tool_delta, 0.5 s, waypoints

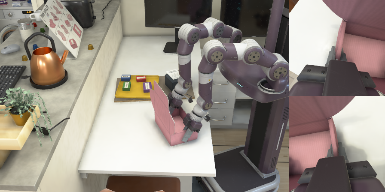R 66 1134 1483, -47 86 -16, -34 -1 94, 13. L 143 1132 1277, -46 87 -17, -34 0 94, 13. Base. Camera 1164, -3 56 83, 100 5 0

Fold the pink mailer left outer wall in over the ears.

R496499504500500499517 L497501505500500499522 B500500500
